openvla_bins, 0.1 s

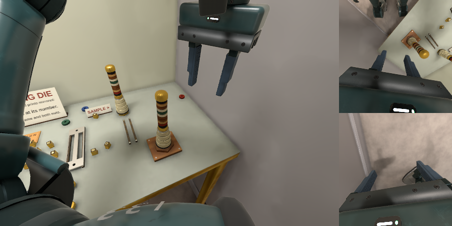R 324 895 434, -3 86 51, -83 26 -49, 110. L 71 -57 265, 0 74 67, -80 -40 44, 49. Base. Head 21 42. Camera 1275, 0 -74 -67

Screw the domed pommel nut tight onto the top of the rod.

done
